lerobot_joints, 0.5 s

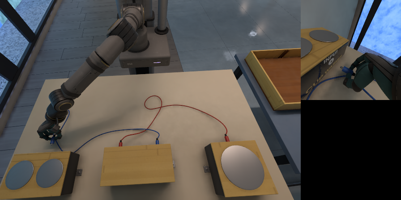R joints 0 70 -54 72 53 22 44, 583 -359 38, 43 1 -90, 0 -100 -1, 4, tips 15 27 90, 16 48 92, 6 38 53. Torso joints 528. Base. Camera 752 54 610, -51 1 -86, 5 100 -2
{"j1.pos": -0.4, "j2.pos": 70.4, "j3.pos": -54.0, "j4.pos": 72.0, "j5.pos": 53.1, "j6.pos": 21.8, "j7.pos": 44.0, "grip.pos": 4, "thumb_x.pos": 14.8, "thumb_y.pos": 26.8, "thumb_z.pos": 90.2, "index_x.pos": 15.6, "index_y.pos": 47.8, "index_z.pos": 91.8, "middle_x.pos": 5.6, "middle_y.pos": 37.9, "middle_z.pos": 52.9, "t1.pos": 527.7, "forward.pos": 0.0, "left.pos": 0.0, "turn_left.pos": 0.0}

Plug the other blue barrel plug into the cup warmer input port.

{"j1.pos": -1.2, "j2.pos": 72.1, "j3.pos": -55.6, "j4.pos": 70.9, "j5.pos": 52.7, "j6.pos": 22.5, "j7.pos": 46.4, "grip.pos": 0, "thumb_x.pos": 15.8, "thumb_y.pos": 34.3, "thumb_z.pos": 86.9, "index_x.pos": 16.9, "index_y.pos": 40.3, "index_z.pos": 87.9, "middle_x.pos": 5.6, "middle_y.pos": 37.4, "middle_z.pos": 53.6, "t1.pos": 527.6, "forward.pos": 0.0, "left.pos": 0.0, "turn_left.pos": 0.0}
